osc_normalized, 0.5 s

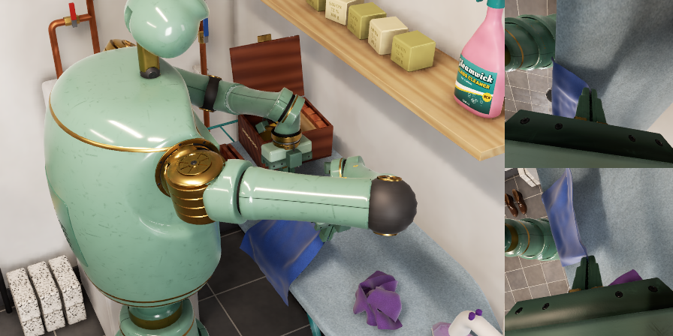R 366 -134 979, -3 31 -95, 100 2 -2, 2. L 364 54 981, -2 -10 -99, 100 4 -2, 2. Base. Camera -268 -1173 2016, 33 75 -58, 91 -41 -1

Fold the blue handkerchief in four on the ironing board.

[0.399, 0.005, -0.013, -0.003, -0.078, 0.004, 1.00, 0.402, 0.001, -0.013, 0.002, -0.084, 0.138, 1.00, 0.000, 0.000, 0.000]
